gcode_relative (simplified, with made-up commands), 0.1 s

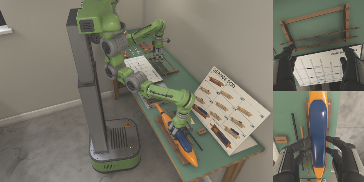R 373 -559 82, 1 0 -100, -97 -25 -1, 38, tips 18 -27 146, 18 27 146, -18 27 146, -18 -27 146. L 417 190 103, 0 0 -100, 0 -100 0, 126, tips 18 74 147, 18 -74 147, -18 -74 147, -18 74 147. Base. Camera 68 -1234 998, 9 75 -65, 99 -14 -2

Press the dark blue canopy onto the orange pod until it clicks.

T1 G91 G1 X-0.1 Y0.2 Z-2.1 A-0.1 B-0.1 C-0.2 S23.3
